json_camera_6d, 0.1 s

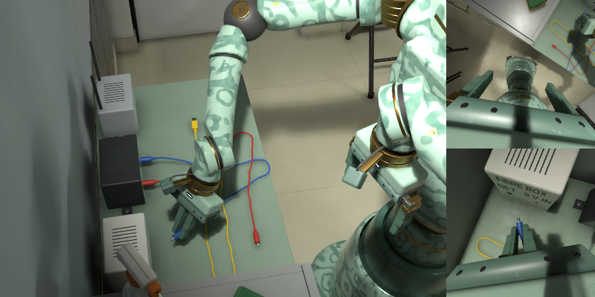R -91 177 1194, -35 81 48, -69 -57 45, 12. L 241 78 880, 0 62 79, -46 -70 55, 110. Base. Camera 1893, 0 -62 -79
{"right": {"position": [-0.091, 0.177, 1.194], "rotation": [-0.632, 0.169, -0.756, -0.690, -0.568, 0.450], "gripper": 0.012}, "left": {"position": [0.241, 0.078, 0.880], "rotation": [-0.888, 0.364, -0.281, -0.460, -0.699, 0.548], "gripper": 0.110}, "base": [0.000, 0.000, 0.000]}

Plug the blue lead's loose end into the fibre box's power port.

{"right": {"position": [-0.097, 0.165, 1.186], "rotation": [-0.727, 0.076, -0.683, -0.553, -0.653, 0.517], "gripper": 0.000}, "left": {"position": [0.241, 0.078, 0.880], "rotation": [-0.888, 0.364, -0.281, -0.460, -0.699, 0.547], "gripper": 0.110}, "base": [0.000, 0.000, 0.000]}
